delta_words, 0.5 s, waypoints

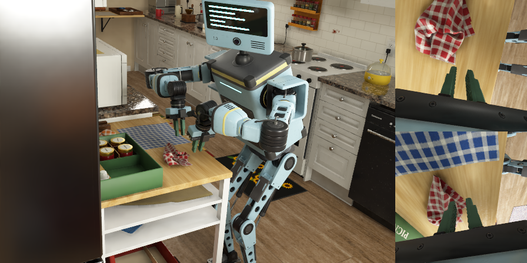R -35 768 1796, 12 96 -25, 85 3 52, 20. L 45 767 1637, -14 95 27, 88 -1 47, 19. Base. Camera 848, 2 39 92, 100 -6 0

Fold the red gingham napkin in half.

R right 30 down 28 near 44 tipnear 7 cw 17 tipright 4 close 12 L left 21 down 28 away 1 tipaway 5 cw 15 tipleft 2 close 9 B500500500
